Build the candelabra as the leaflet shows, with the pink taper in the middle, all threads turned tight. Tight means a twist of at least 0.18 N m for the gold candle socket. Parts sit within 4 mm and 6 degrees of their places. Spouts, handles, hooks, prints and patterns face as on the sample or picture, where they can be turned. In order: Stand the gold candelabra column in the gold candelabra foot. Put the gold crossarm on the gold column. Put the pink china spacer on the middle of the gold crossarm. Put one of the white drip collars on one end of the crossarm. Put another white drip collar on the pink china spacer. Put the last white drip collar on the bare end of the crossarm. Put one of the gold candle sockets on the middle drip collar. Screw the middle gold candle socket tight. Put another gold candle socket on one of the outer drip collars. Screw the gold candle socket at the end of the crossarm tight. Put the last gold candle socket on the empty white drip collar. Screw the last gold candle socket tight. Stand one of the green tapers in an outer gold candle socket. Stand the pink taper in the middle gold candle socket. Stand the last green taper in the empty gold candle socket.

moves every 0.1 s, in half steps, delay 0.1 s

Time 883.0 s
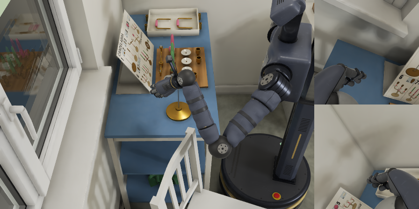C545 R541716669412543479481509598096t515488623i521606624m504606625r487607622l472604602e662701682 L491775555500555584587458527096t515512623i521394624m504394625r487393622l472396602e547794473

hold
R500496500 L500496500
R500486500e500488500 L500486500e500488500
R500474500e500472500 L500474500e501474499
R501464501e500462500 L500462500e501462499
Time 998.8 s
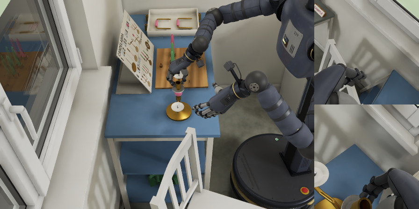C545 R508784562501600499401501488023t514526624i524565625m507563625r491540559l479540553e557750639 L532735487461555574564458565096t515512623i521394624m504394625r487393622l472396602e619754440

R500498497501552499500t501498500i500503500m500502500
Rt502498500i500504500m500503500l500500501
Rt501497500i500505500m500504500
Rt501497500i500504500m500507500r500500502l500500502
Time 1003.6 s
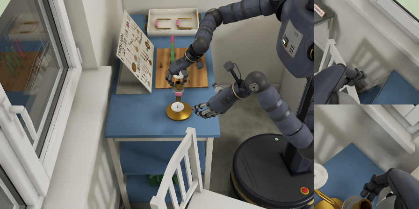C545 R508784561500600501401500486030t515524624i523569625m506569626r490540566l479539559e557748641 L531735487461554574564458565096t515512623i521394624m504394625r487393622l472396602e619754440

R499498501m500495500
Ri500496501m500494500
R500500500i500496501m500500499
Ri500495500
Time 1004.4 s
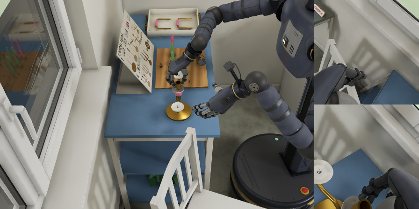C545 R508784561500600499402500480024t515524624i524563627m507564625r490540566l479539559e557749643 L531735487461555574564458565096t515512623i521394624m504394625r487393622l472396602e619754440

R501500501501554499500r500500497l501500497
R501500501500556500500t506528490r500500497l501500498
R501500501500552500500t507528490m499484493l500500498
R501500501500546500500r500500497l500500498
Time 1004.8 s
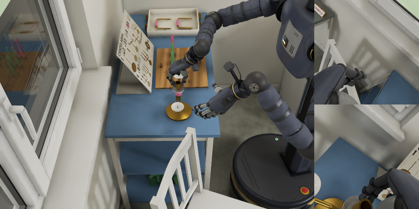C545 R508784561500600499402500518021t512526624i524562625m507563625r490540562l479540556e555750633 L531735486461555574564458565096t515512623i521394624m504394625r487393622l472396602e619754440

R501500501501534501500
R503500500501518499500t508528490r500500497l500501498
hold
R501500501500500500500
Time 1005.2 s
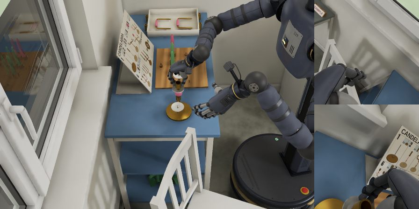C545 R508784561500600500409500542021t512526624i524562625m506563625r491540559l479540554e555752626 L531735487461555574564458565096t515512623i521394624m504394625r487393622l472396602e619754440

Rt509528490r499501498l500501498
hold
R503500500500498500500t505516496i499492497m499491496r500501500l500500499
R503500500500492500500t500501500i500499500m500499500r501499501l500499501
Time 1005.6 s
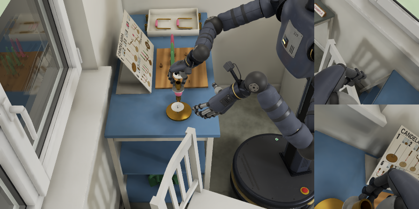C545 R508784561500600500409500542021t512526624i524562625m506563625r490541557l478541551e555752626 L531735487461555574564458565096t515512623i521394624m504394625r487393622l472396602e619754440

R501500501500490500500t500499500i500501500m500501500
Rt500497500i499502500m500502500
Rt500497500i499503500m500503500
Rt500494500i500508500m500507500r500500502l501500502
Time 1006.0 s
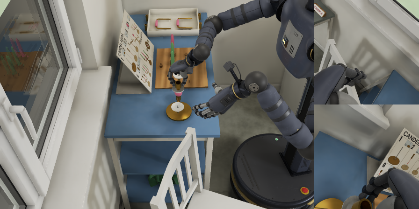C545 R508784561500600500407500538026t512524624i524564626m506565625r491540558l478540552e555752628 L531735487461555574564458565096t515512623i521394624m504394625r487393622l472396602e619754440

Rt501495500i500511499m500509500r499500503l500500503
Rt502497500i500508500r499499503l500499503
Rm500503500r499501504
R499498499500488500500t502502500i500498500m500498500r500501504l500500502e497490513
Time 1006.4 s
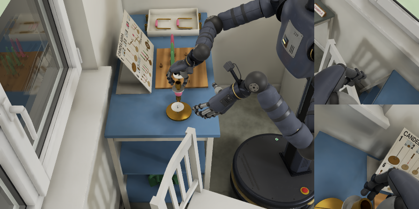C545 R508784561500600500407500538041t513519624i524574625m506574625r490540561l478540555e555752628 L531735487461555574564458565096t515512623i521394624m504394625r487393622l472396602e619754440

R499498499500462500500t501503500
R501498501500448500500r500500502l501500502
R503500503500454500500r500500502
R501502501499454499500t500504500i500495500m500495500l501499503
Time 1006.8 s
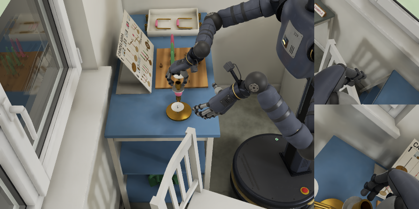C545 R508784561500600500402500520037t515521624i524573625m506572625r490540564l478540557e555750634 L531735486461554574564458565096t515512623i521394624m504394625r487393622l472396602e619754440

R499500499499440499500
R499500499500442500500t500504500i500495500m500495500l500500501
R500498500499468501500t500501500i500495500m500495500
Rt500499500i500495500m500495500
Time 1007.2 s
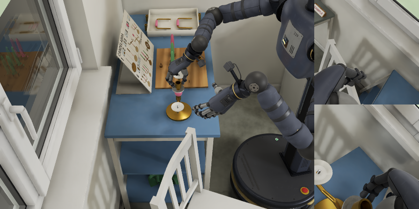C545 R508784561500600501403501476029t515524624i524568625m506567625r490540566l479539560e557748643 L531735487461554574564458565096t515512623i521394624m504394625r487393622l472396602e619754440

Ri500495500m500495500
Rt500501500i500499500m500499499
Rt501512498i499496499m500495498r500500499l500500499
R501500501500508500500t502523494i498491497m500490496r500500497l500500497e497494497
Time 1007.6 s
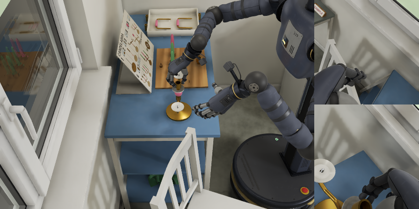C545 R508784561500600500404500472026t515522624i524563626m506564626r490540566l479539559e558748644 L531735487461555574564458565096t515512623i521394624m504394625r487393622l472396602e619754440

R501500501500524500500t503530490i498487495m499486494
R500500500500538500500t502522493i498489496m499489495r500500497l501501497
R499500501501548499500t502520494i499490497r500500497l501501498
R500500503501554499500t505523493i498490497m500488495r500500497l501501498
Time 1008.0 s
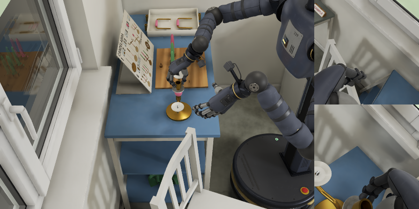C545 R508784561500600500401500488022t513526624i524562625m506564625r490540563l479539556e557749641 L531735487461555574564458565096t515512623i521394624m504394625r487393622l472396602e619754440

R500500503500556500500t507526491i498489496m499486494r500500497l500500498
R500498503500554500500t509528490i498488495m499485493r500500497l500500498
R500498503500548500500l500500498
R501498501500534500500t510527491r500501497l500501498e494498468
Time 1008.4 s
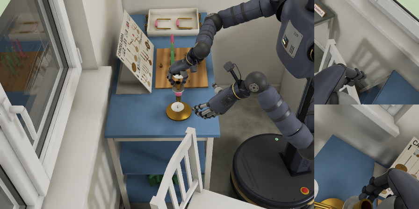C545 R508784561500600499404500527021t510527624i524562625m506564625r490540559l479540554e555751631 L531735486461555574564458565096t515512623i521394624m504394625r487393622l472396602e619754440

R501498501500516500500
Rt512527490i497489496l500501499
R501498501501502499500t513528490r499501499l500501499
hold
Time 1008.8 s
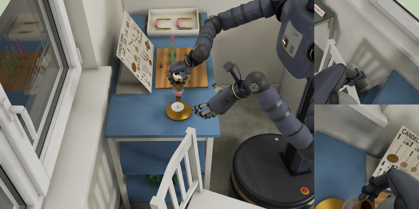C545 R508784561500600499409500541021t509527624i525561624m506564625r490541557l478541551e555751627 L531735487461555574564458565096t515512623i521394624m504394625r487393622l472396602e619754440

hold
R501498501500496500500t508516496i498494498m500491497
R501498501499490501500t501501500i500499500m500499500
Rt500499500i500501500m500501500
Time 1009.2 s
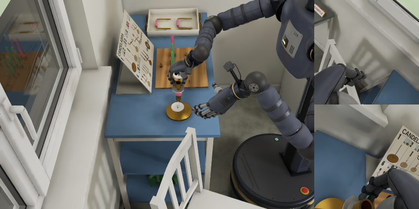C545 R508784561501600500408501540021t510527624i525561625m506564625r490542556l478542551e554751627 L531735487461555574564458565096t515512623i521394624m504394625r487393622l472396602e619754440

R501500501t500498500i500502500m500503500
Rt500497500i500503500m500504500
Rt501494500i500508500m500507500r500500502l500499501
Rt503494500i499510500m500507499r500499504l501498505
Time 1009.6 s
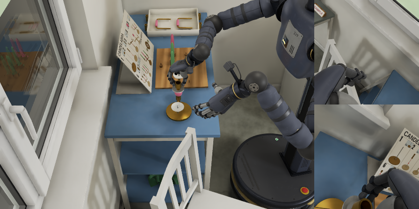C545 R508784561500600500407500538027t510524624i525564625m506567626r490542556l478542551e555751628 L531735487461555574564458565096t515512623i521394624m504394625r487393622l472396602e619754440

Rt504497500l500499503
Rm500502500r500499506l501498504
R500500500500496500500t503502500i499501500r500499506l501499505
R500500500501472499500t502507500i499497500m500497500r500500504l501499504
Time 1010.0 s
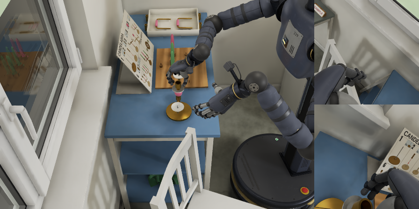C545 R508784561500600500407500538040t513519624i524574625m506574625r490541561l478540555e555751628 L531735487461555574564458565096t515512623i521394624m504394625r487393622l472396602e619754440

R500500500503452500500t501502501i500498501m500498500r500500503l500500503
R500498503501458501500t500505500i500498500m500497499r500500501l500500501
R500498503500470500500t500501500i500498500m500497500
R500500500499458499500t500504500i500495500m500495500
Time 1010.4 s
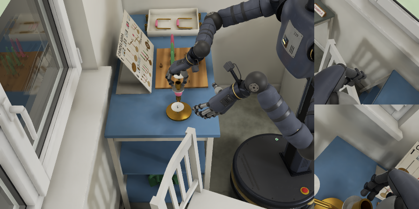C545 R508784561500600501401500516035t515523624i524572625m506572625r490540566l479539559e555750634 L531735487461554574564458565096t515512623i521394624m504394625r487393622l472396602e619754440

R499500499500440500500t500499500e509486553
R499500501499456501500i500495500m500495500
Ri500495500m500495500
Ri500495500m500495500
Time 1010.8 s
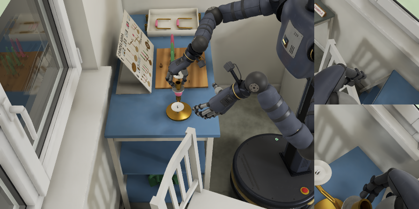C545 R508784561500600501402500480029t515523624i524567625m506567625r490540566l479539559e557748642 L531735487461554574564458565096t515512623i521394624m504394625r487393622l472396602e619754440

Ri500495500m500495500
Rt500505499i500497499m500498499
R503500500500502500500t501517496i499493497m499494497r500500498l500500498
R503500500500514500500t502527492i498489496m499489495r500500497l501500497
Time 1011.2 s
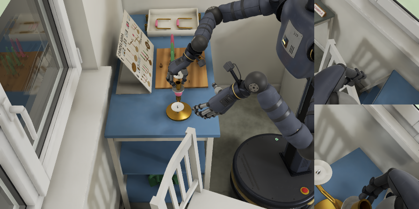C545 R508784561500600500402500479025t515522624i524563626m506562626r490540566l479539559e557748643 L531735487461555574564458565096t515512623i521394624m504394625r487393622l472396602e619754440

R503498500500530500500t503529490i498486495m499487494r500500497
R500498500500542500500i498485495m500486494r500500497l501501497
R500498500500548500500t505528491m500485493r500500497
R500498500500550500500i497486495r500500497l500500498
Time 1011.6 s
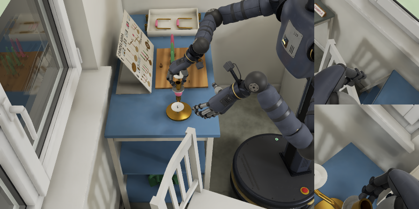C545 R508784561500600500400500494021t513526624i524562625m506563625r490540563l479539557e556749638 L531735487461555574564458565096t515512623i521394624m504394625r487393622l472396602e619754440

R501498501500548500500t510528490r500500497l500500498e492502455
R501498501501544499500
R501498501501538499500t515528491m498483493r500501497l500501498
R503498503500522500500
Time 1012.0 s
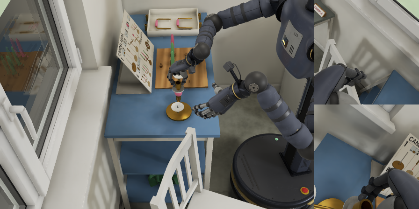C545 R508784561500600500406500533020t507527623i525560625m507564625r490540559l479540553e555751629 L531735486461555574564458565096t515512623i521394624m504394625r487393622l472396602e619754440

R503498503500508500500t516528490m498483492l500501498
Rt517528490r500501499l500501499
R501498501
Rt513522494i497490497m499487495
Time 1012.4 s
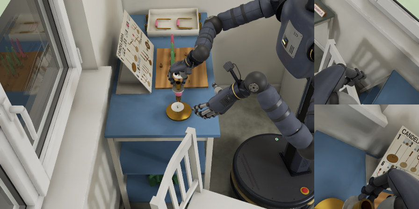C545 R508784561500600500409500541020t508527623i525561625m506563625r490541557l478541551e555751627 L531735487461555574564458565096t515512623i521394624m504394625r487393622l472396602e619754440

R501498501500496500500t504508499i499496499m500496499
R501498501500492500500t500499500i500501500m500501500r500499500
R501500501500494500500t500498500i500502500m501502500
Rt500497500i500503500m500503500
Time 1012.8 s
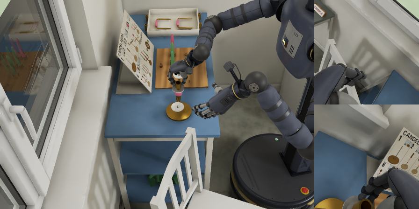C545 R508784561500600500408500538022t508526624i525562625m506564626r490541557l478541551e555751628 L531735487461555574564458565096t515512623i521394624m504394625r487393622l472396602e619754440

Rt500496500i500503500m500504500
Rt503493500i500511500m500508500r500500502l500499501
Rt505495501i499510500r500501505l501498505
Rt506498501r500500505l500499504
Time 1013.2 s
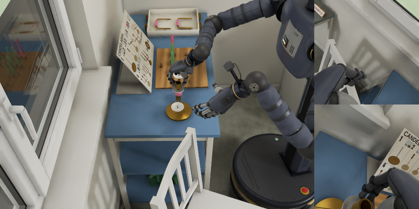C545 R508784561500600500407500538032t508521624i526567625m506570626r490540557l478541551e555751628 L531735487461555574564458565096t515512623i521394624m504394625r487393622l472396602e619754440

Ri499502500l500499503
R500498500i499500500r500500502l500500502e512526489
Rr500500502e527556476
Rt501500500l501500502e535568467
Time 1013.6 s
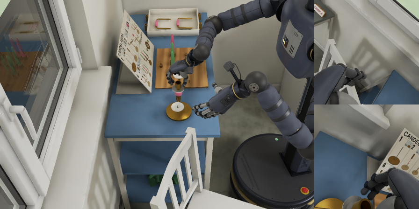C545 R508784561500600500407500537040t514519625i524575625m506574626r490541562l478539556e556753627 L531735487461555574564458565096t515512623i521394624m504394625r487393622l472396602e619754440

Rr500500502e539564462
Rr500500502l500500502e541560456
Re544556451
Rr500500501e545552446
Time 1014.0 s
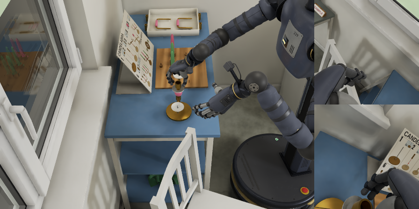C545 R508784561501600500407501537040t515519625i524574625m506574626r490541565l479539558e564767619 L531735487461555574564458565096t515512623i521394624m504394625r487393622l472396602e619754440

Re548544443
Re549538439
Re549532436
Re537522450
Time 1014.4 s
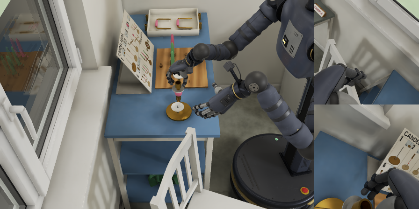C545 R508784561501600500407501537040t515519625i524574625m506574626r490541566l478540559e574777606 L531735487461555574564458565096t515512623i521394624m504394625r487393622l472396602e619754440

R500500500
hold
hold
hold
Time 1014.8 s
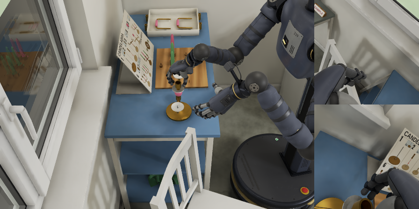C545 R508784561500600500407500537040t515519625i524574625m506574626r490541566l478540559e579780600 L531735486461554574564458565096t515512623i521394624m504394625r487393622l472396602e619754440

R500480500e486488504
R503460503500498500500e472478513
R508454521500490500500e476486527
R515464543500482500500e490502542
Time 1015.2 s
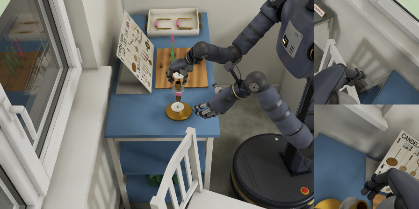C545 R508780561500600500407500537040t515519625i524574625m506574626r490541566l478540559e576777601 L531735487461554574564458565096t515512623i521394624m504394625r487393622l472396602e619754440

R524490569500478500500
R531514589500476500500e524530596
R534526597500476500500e533526617
R536528598500478497500e545524612
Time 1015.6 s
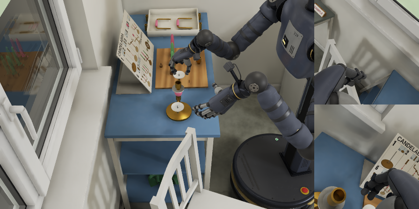C545 R513777575500600500402500522040t515519625i524574625m506574626r490541566l478540559e577781616 L531735486461554574564458565096t515512623i521394624m504394625r487393622l472396602e619754440

R534528597500478497500
R536528596500476500500
R536528596500476500500
R534528597500476500500
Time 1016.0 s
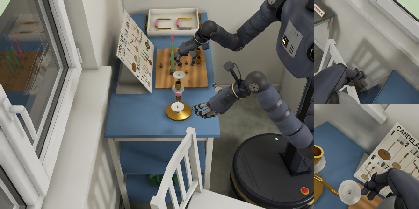C545 R520782593500600500400500507040t515519625i524574625m506574626r490541566l478540559e589786639 L531735487461554574564458565096t515512623i521394624m504394625r487393622l472396602e619754440

R534528597500478500500
R534528597500478500500
R534528597500476500500
R536526596500476500500
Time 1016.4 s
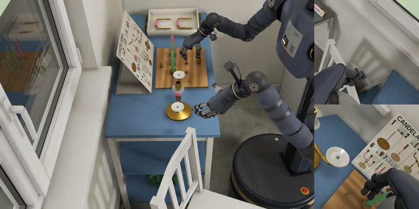C545 R528789617500600500401500487040t515519625i524574625m506574626r490541566l478540559e608785659 L531735487461554574564458565096t515512623i521394624m504394625r487393622l472396602e619754440

R536526596500478500500
R534528597500478500500
R533534596501476499500e576476532
R531540586501476499500
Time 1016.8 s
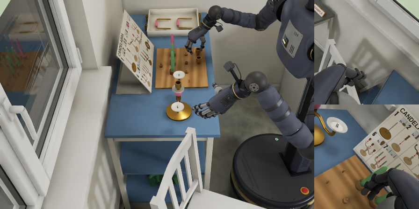C545 R536795638500600500405500470040t515519625i524574625m506574626r490541566l478540559e627778672 L531735487461554574564458565096t515512623i521394624m504394625r487393622l472396602e619754440

R521558558500478500500
R510572528500480500500
R505566510500486500500
R501546501
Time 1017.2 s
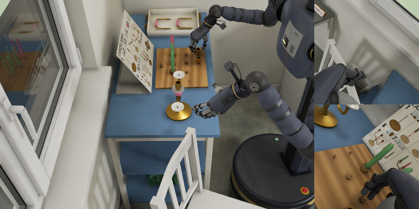C545 R541807651500600500411500454040t515519625i524574625m506574626r490541566l478540559e637776675 L532735487461555574564458565096t515512623i521394624m504394625r487393622l472396602e619754440

R501524499503498500500
hold
R500500500500500500500
hold
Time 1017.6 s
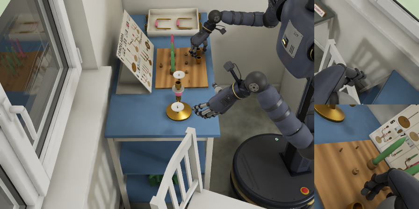C545 R541813652500600501413500451040t515519625i524574625m506574626r490541566l478540559e638777674 L531735487461555574564458565096t515512623i521394624m504394625r487393622l472396602e619754440

hold
R499514499
R499530499
R499536499
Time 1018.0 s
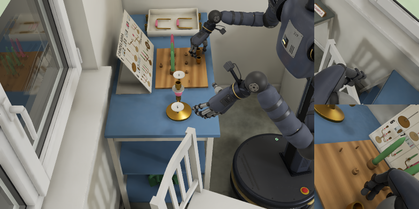C545 R541815652500600500413500451040t515519625i524574625m506574626r490541566l478540559e638777673 L531735487461555574564458565096t515512623i521394624m504394625r487393622l472396602e619754440

R501532499t500505500i500496500m500495500
R501520499t500506500i500495500
Rt500506500i500495500m500494500
Rt500505500i500495500m500494500
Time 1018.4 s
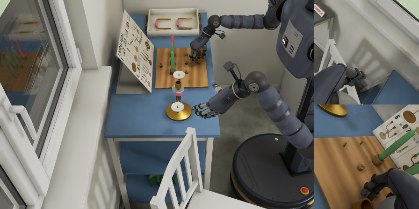C545 R541821651500600500413500451033t515523625i524571625m506570626r490541566l478540559e639779671 L531735487461555574564458565096t515512623i521394624m504394625r487393622l472396602e619754440

R499500501t500505500i500495500m500494500
Rt500502500i500495500m500494500
Rt500500499i500495500m500500499
Rt500503499i500499500m500498499
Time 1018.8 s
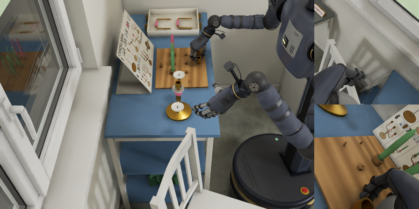C545 R540821651500600500413500451025t515526625i524566626m506565626r490541566l478540559e639779671 L531735487461555574564458565096t515512623i521394624m504394625r487393622l472396602e619754440

Rt500509498i499499499m500496498
Rt501514497i499497498m500494498r500500497l501500498
Rt501511498i499497499
Ri500496499l501500497
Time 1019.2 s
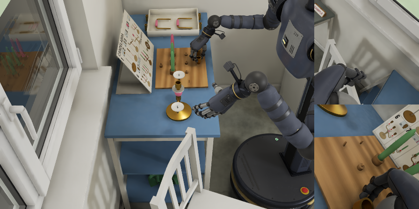C545 R540821651500600500413500451024t515526624i524565625m506565626r490541565l478540559e639779671 L531735487461555574564458565096t515512623i521394624m504394625r487393622l472396602e619754440

Rr500500497
R501496499l500500498
R501480499
R500462497500496500500r499500497l500500498
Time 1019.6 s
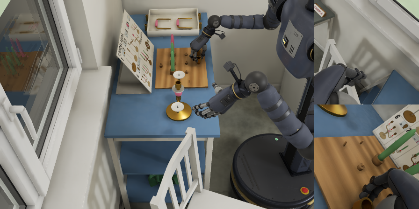C545 R541821651500600500413500451023t515527625i524565625m506565626r491541561l479540556e639779671 L531735487461555574564458565096t515512623i521394624m504394625r487393622l472396602e619754440

R500448479500486500500
R497444455500478500500t500510498r500501497l500501498
R496450429500472500500t500511497i499495499m500493498r500501498l500501498
R496460408500468500500t500513497r500501498e452502503
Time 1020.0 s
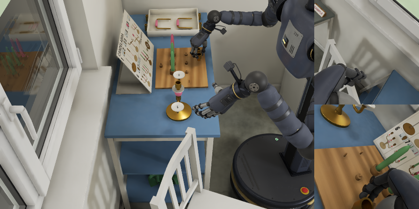C545 R540811647500600500418500443023t515527625i524565625m506565626r490541558l479540553e636776675 L531735487461555574564458565096t515512623i521394624m504394625r487393622l472396602e619754440

R495464400499468499500r500501499l500501498e444506493
R494464401499470499500r500501499e437504492
R495466403499470501500m499492497r500501499e433504489
R494466401499468501500i499494498r499501499e429508480
